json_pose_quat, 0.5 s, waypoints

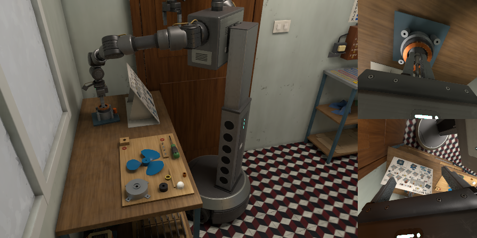R 311 45 534, -1 0 -100, -97 24 1, 110. L 591 424 102, 0 0 -100, 79 -61 0, 15. Base. Camera -556 1379 842, 45 -73 -52, -85 -52 -2
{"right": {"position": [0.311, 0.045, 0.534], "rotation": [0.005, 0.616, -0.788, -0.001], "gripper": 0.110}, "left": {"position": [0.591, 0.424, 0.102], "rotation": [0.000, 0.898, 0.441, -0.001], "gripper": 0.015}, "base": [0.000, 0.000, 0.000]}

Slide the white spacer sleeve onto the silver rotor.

{"left": {"position": [0.591, 0.424, 0.093], "rotation": [0.000, 0.898, 0.440, 0.000], "gripper": 0.009}}
